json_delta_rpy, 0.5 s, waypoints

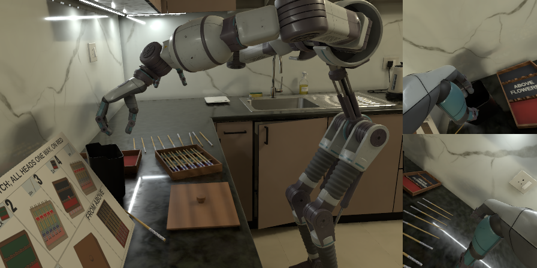R 676 -332 1067, 0 0 -100, 100 0 0, 119, tips 21 -14 152, 30 130 154, 6 130 154. L 901 288 1014, 10 3 -99, -97 -20 -10, 40, tips 22 -27 153, 33 -88 154, 9 -88 154. Base. Camera 814 1361 1284, -16 -95 -28, -98 18 -4

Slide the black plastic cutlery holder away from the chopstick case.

{"right": {"position": {"x": 0.1, "y": 0.0, "z": -0.2}, "index": {"index_x": 0.0, "index_y": -0.1, "index_z": 0.0}, "middle": {"middle_x": 0.0, "middle_y": -0.1, "middle_z": 0.0}}, "left": {"position": {"x": 10.0, "y": -4.5, "z": -83.4}, "rotation": {"roll": 0.0, "pitch": 0.2, "yaw": 2.9}, "thumb": {"thumb_x": 0.0, "thumb_y": 0.3, "thumb_z": -0.3}, "index": {"index_x": 0.3, "index_y": 0.6, "index_z": 0.0}, "middle": {"middle_x": 0.0, "middle_y": -0.2, "middle_z": 0.1}}, "base": {"forward": 0.0, "left": -0.1, "turn_left": 0.0}}
